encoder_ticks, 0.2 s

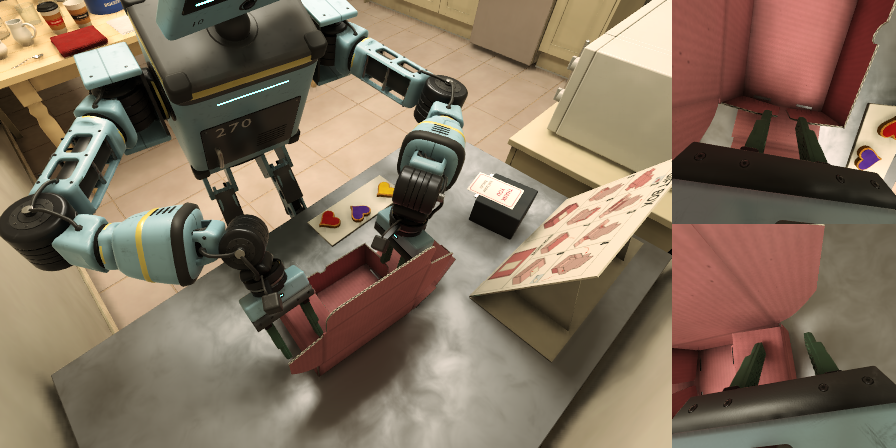R joints 117 38 -92 99 59 -67 64, 638 -157 907, 55 9 -83, 9 -99 -5, 55. L joints 109 22 -78 78 84 -89 -32, 585 86 879, 0 -15 -99, -100 -5 1, 35. Torso joints 377. Base. Camera 913 -232 1555, -55 31 -77, 52 85 -3
3379,2476,1002,3175,2722,1282,2778,55,3290,2298,1158,2938,3006,1036,1684,35,377,0,0,2048

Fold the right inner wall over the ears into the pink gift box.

3371,2441,986,3164,2690,1257,2805,56,3286,2295,1154,2929,3005,1037,1679,33,377,0,0,2048
